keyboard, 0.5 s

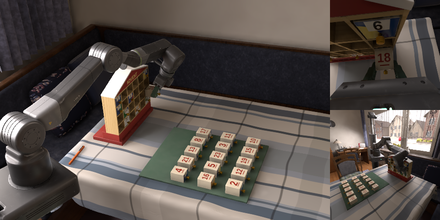R -92 1008 1829, -43 88 19, 41 0 91, 45. Base. Camera 1134, -2 52 85, 100 5 0

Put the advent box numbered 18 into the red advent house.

> a8 w3 x4
